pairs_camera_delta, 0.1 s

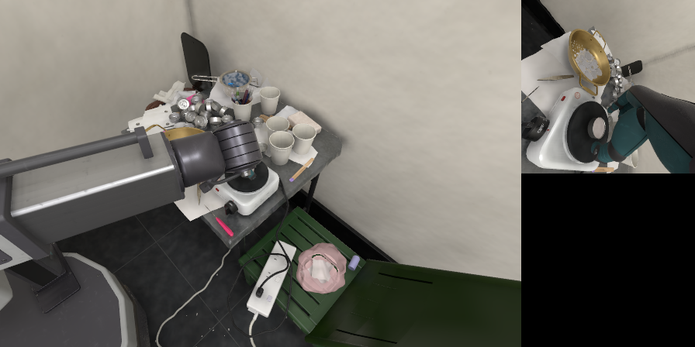R -42 -23 669, 32 43 85, -52 -67 53, 36, tips 15 9 122, 15 85 123, 7 36 84, -8 30 77, -18 32 68. Camera 612, 2 -63 -78

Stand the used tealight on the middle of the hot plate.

position x=-9 y=-20 z=-36 grip=-1 thumb thumb_x=+0 thumb_y=+0 thumb_z=+0 index index_x=+0 index_y=+0 index_z=+0 middle middle_x=+0 middle_y=+1 middle_z=+1 ring ring_x=+0 ring_y=+1 ring_z=+1 little little_x=+0 little_y=+0 little_z=+3
